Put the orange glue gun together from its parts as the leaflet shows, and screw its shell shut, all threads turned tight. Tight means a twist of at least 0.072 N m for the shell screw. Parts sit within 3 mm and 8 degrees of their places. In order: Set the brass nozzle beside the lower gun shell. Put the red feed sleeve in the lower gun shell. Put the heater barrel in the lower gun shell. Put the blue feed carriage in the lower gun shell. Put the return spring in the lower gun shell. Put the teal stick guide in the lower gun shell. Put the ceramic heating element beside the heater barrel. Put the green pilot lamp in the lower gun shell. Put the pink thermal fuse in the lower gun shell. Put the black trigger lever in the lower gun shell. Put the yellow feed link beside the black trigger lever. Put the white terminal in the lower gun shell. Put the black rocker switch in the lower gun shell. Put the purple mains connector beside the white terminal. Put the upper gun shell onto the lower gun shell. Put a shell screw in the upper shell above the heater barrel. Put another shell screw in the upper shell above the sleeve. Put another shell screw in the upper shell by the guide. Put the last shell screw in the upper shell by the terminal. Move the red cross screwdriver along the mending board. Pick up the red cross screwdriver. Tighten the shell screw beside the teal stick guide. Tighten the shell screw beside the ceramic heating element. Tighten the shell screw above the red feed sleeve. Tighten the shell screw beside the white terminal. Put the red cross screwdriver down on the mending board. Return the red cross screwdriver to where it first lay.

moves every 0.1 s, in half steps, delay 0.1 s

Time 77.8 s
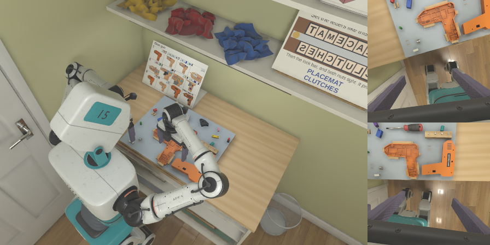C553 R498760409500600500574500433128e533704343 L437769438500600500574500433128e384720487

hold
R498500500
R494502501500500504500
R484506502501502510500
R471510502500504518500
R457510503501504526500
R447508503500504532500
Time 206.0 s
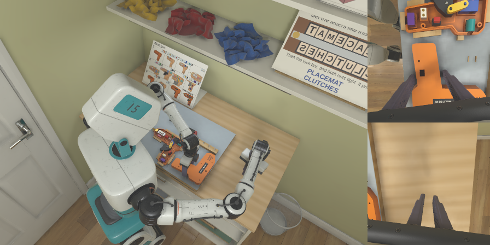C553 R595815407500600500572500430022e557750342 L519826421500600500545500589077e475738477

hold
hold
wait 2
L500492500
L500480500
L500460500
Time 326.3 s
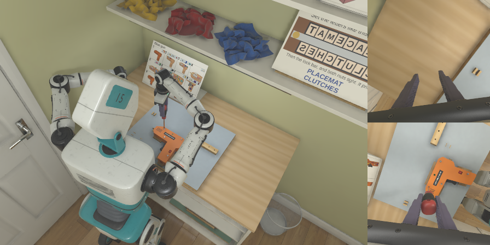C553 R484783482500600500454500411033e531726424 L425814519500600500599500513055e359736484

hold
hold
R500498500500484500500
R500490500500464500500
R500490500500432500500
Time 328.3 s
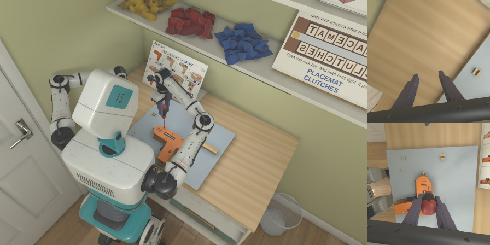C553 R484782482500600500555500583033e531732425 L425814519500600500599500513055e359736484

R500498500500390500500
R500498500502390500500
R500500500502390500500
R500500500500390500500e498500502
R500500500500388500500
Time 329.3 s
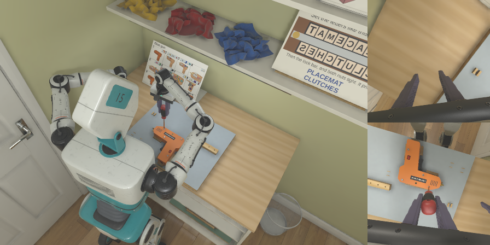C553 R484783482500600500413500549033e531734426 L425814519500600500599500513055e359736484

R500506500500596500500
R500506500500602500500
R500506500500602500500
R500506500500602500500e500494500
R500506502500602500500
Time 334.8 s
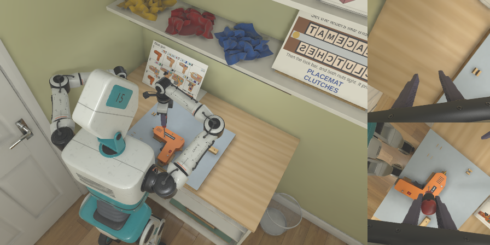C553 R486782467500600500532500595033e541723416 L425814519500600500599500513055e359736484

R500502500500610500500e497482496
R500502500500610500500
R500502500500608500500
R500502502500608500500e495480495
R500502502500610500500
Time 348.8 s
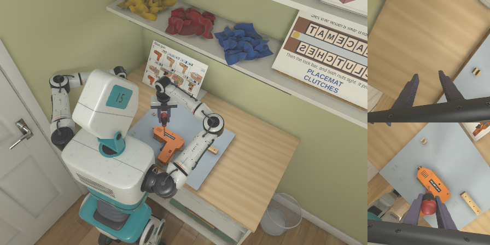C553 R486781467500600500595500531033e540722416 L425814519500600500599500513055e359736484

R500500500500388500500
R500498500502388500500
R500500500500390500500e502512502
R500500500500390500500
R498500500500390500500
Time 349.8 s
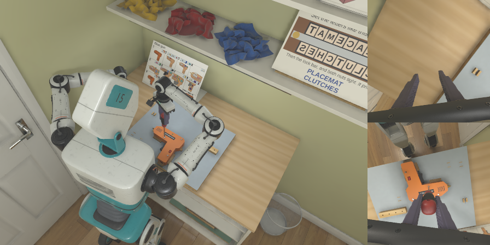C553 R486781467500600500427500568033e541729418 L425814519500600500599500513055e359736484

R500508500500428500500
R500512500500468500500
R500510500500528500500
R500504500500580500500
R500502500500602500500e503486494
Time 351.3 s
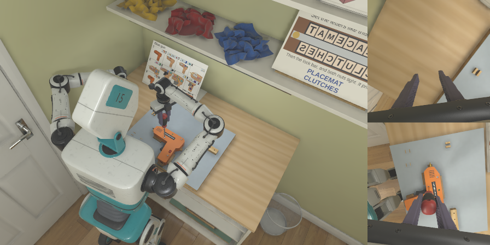C553 R486783467500600500590500544033e540723416 L425814519500600500599500513055e359736484

R500502500500606500500e499482494
R500502500500606500500
R500502500500606500500
R500502500500606500500e497482496
R500502500500606500500
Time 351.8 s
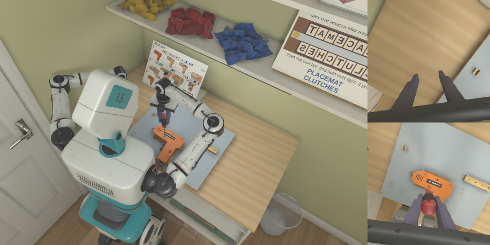C553 R486783467500600500585500448033e540718415 L425814519500600500599500513055e359736484

R500502500500606500500
R500502500500606500500e493478495
R500502500500606500500
R500502500500606498500
R500502500500604498500
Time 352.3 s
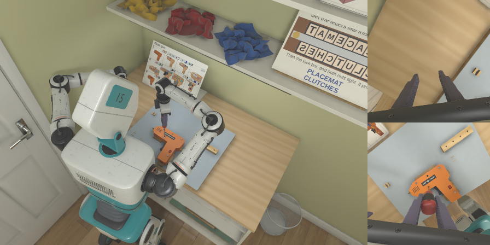C553 R485783467500600500503500400033e538713414 L425814519500600500599500513055e359736484

R502502500500598500500e491478495
R502502500500562500500
R500502500500522500500
hold
hold
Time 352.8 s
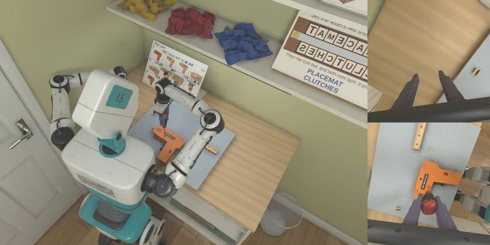C553 R486783467500600500456500410033e537710413 L425814519500600500599500513055e359736484

R500494500500482500500
R500488500500462500500
R502488500500432500500
R500496502500404500500e505516507
R500500502500392500500
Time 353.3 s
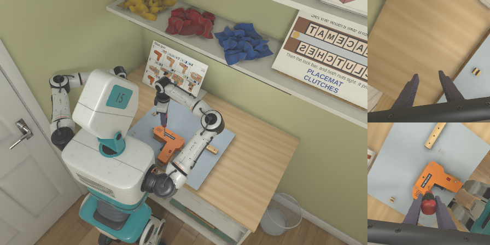C553 R486781467500600500504500400033e538713413 L425814519500600500599500513055e359736484

R500500500500390500500
R500498500500390500500e505520505
R500498500500390500500
R500500500500390500500
R500500500500390500500e503516504
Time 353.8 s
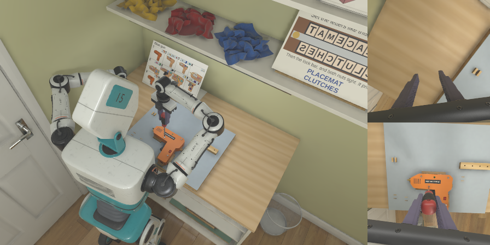C553 R486781467500600500588500452033e540719415 L425814519500600500599500513055e359736484

R500500500500390500500
R500500500500388498500
R500500500500388500500e501514504
R500500500500390500500
R500498500500390500500
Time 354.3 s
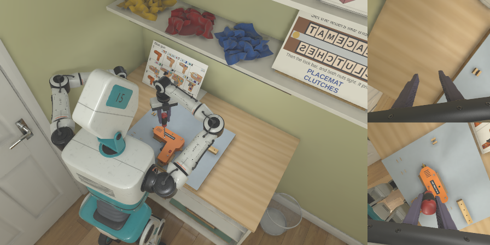C553 R486781467500600500586500552033e540723416 L425814519500600500599500513055e359736484

R500500500500390500500
R500500500500390500500e502512502
R498500500500390500500
R500500500502390500500
R500500500502390500500e502512502
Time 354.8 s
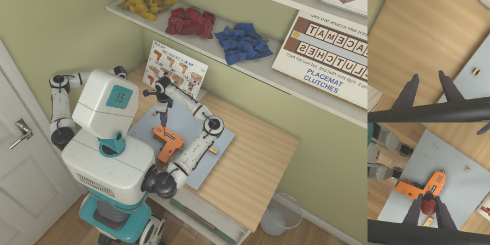C553 R486781467500600500499500600033e541728418 L425814519500600500599500513055e359736484

R500500500500388500500
R500500500500388500500
R500500500500390500500e500508502
R500500500500396500500
R500506500500426500500
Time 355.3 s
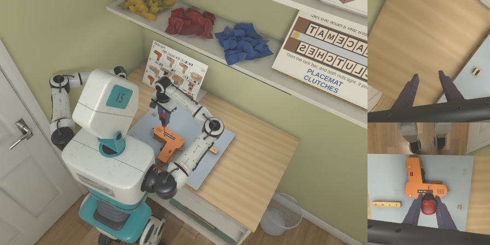C553 R486781467500600500414500551033e540730419 L425814519500600500599500513055e359736484

R500514500
R500510500500530500500
R500504500500580500500e502492496
R500502500500602500500
R500502500500606500500
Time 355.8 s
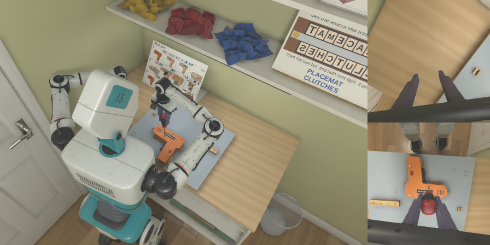C553 R486783467500600500437500577033e541730418 L425814519500600500599500513055e359736484

R500502500500606500500e500486496
R500502500500606500500
R500502500500606500500
R500502500500606500500
R500502500500606500500e500486496
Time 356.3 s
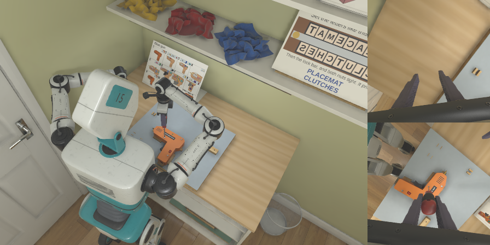C553 R486783467500600500530500595033e541728418 L425814519500600500599500513055e359736484

R500502500500606500500
R500502500500606500500
R500502502500606500500e499484496
R500502502500606500500
R500502500500606500500
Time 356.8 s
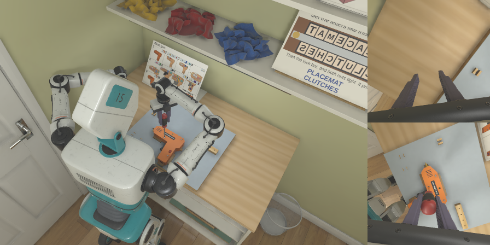C553 R486783467500600500597500526033e541723417 L425814519500600500599500513055e359736484

R500502500500606500500e499486496
R500502500500606500500
R500502500500606498500
R500502500500606498500e497480494
R502502500500606500500
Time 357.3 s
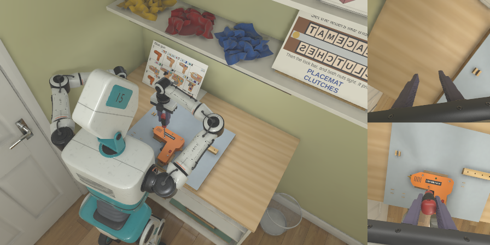C553 R485783467500600500574500433033e540719415 L425814519500600500599500513055e359736484

R502502500500606500500
R500502500500606498500e493478495
R500502500500606498500
R500502500500606498500
R502502500500598500500e493480495
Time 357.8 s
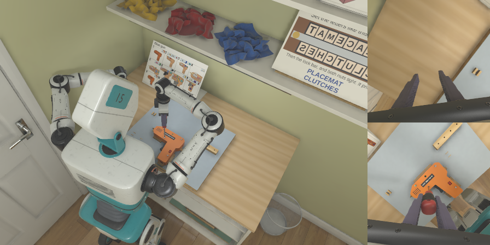C553 R485783467500600500484500401033e539714414 L425814519500600500599500513055e359736484

R502502500500562500500
hold
hold
hold
R500494500500482500500
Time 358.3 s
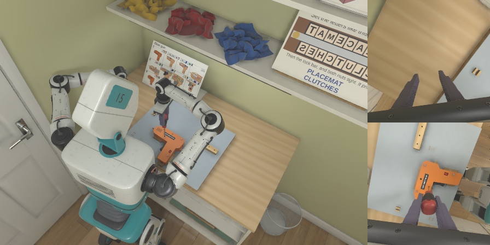C553 R486783467500600500457500410033e538712413 L425814519500600500599500513055e359736484

R500488500500462498500
R500488500500432498500
R500494502500404500500e503516506
R500500500498392500500
R500500500500390500500
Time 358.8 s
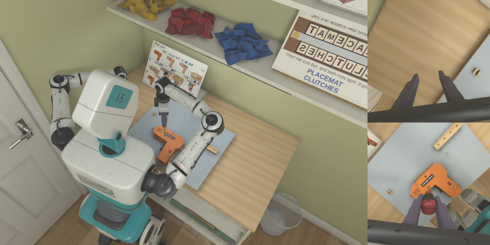C553 R486781467500600500525500403033e539715414 L425814519500600500599500513055e359736484

R500500500500390500500e505518505
R500500500500390500500
R500500500500390500500
R500500500500390500500e503516504
R500498500498390500500
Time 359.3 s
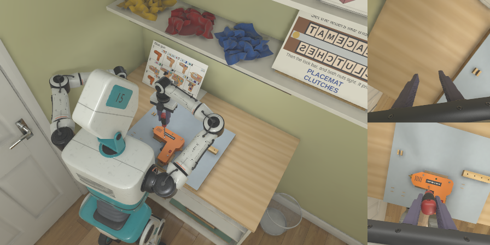C553 R486782467500600500596500472033e540721416 L425814519500600500599500513055e359736484

R500498500500388500500
R500500500500388500500e501514504
R500502500500390500500
R500500500500390500500
R500500500500390500500e500512504
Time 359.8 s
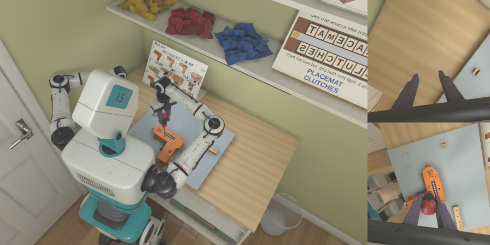C553 R486781467500600500572500569033e541726417 L425814519500600500599500513055e359736484

R500500500500390500500
R500498500502390500500
R500500500502390500500e502512502
R500500500500390500500
R500500500500388500500
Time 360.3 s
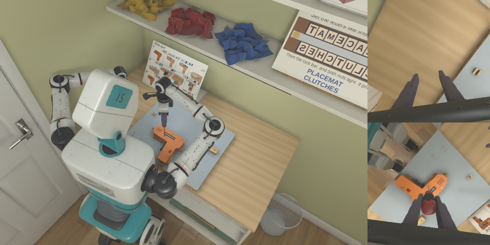C553 R486781467500600500478500597033e541729418 L425814519500600500599500513055e359736484

R500500500500388500500e500508502
R500500500500390500500
R498500500500396500500e500500500
R500508500500426500500e500486496
R500512500
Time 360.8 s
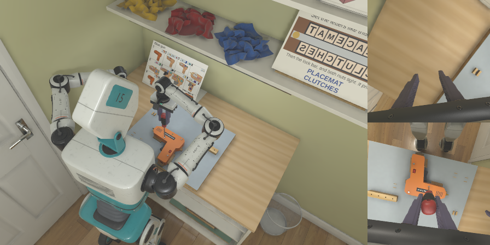C553 R486782467500600500408500540033e541729418 L425814519500600500599500513055e359736484

R500508500500528500500
R500504500500578500500
R500502500500600500500e500486496
R500502500500602500500
R500502500500602500500
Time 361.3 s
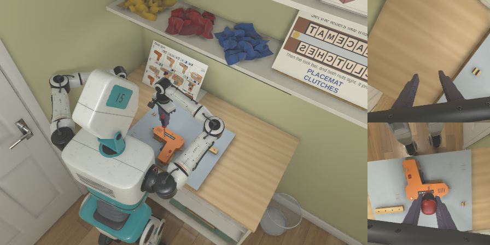C553 R486783467500600500450500587033e541727417 L425814519500600500599500513055e359736484

R500502500500604500500e500488496
R500502500500604500500
R500502500500604500500
R500502500500604500500e499484496
R500502500500602500500
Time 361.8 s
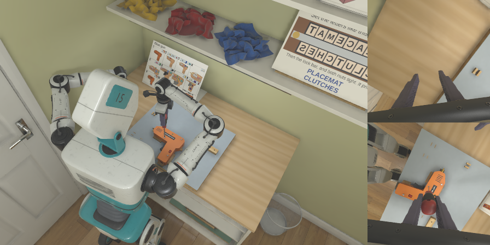C553 R486783467500600500544500590033e541723417 L425814519500600500599500513055e359736484

R500502502500602500500
R500502502500604500500e497484496
R500502502500604500500
R500502500500596500500
R500502500502562500500
